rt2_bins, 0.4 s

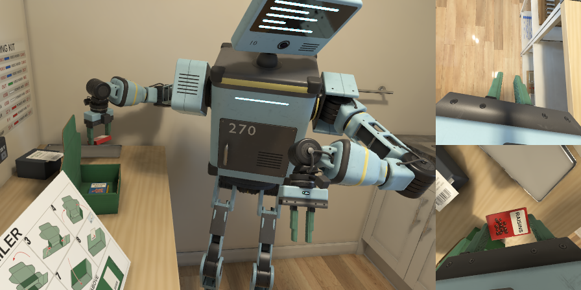R 14 -634 132, -5 -5 -100, -96 29 3, 79. L 471 140 141, 50 7 -86, 14 -99 0, 24. Base. Camera 1122 -11 599, -93 -11 -36, -15 98 9

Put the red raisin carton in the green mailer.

0 187 167 129 119 126 180 106 128 128 128 128 128 128 199 128 128 128
